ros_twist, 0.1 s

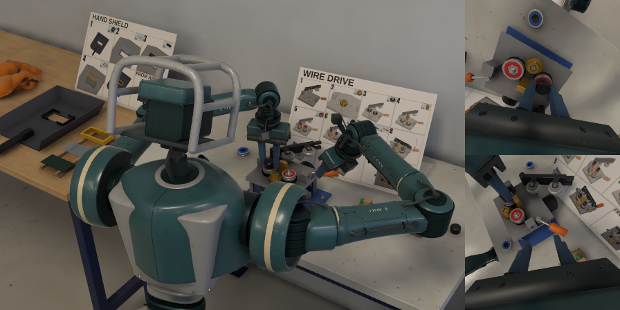R 515 -163 154, 31 49 -82, 85 -53 0, 45. L 532 11 133, 0 0 -100, -6 100 0, 27. Base. Camera -995 -629 1268, 74 37 -56, 41 -91 -6

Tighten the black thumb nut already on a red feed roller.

right_twist: {linear: {x: 0.000, y: 0.000, z: 0.000}, angular: {x: 0.00, y: 0.00, z: 0.00}}
right_gripper: {position: 0.045}
left_twist: {linear: {x: 0.002, y: -0.006, z: -0.001}, angular: {x: -0.01, y: 0.01, z: -2.03}}
left_gripper: {position: 0.014}
cmd_vel: {linear: {x: 0.000, y: 0.000}, angular: {z: 0.00}}
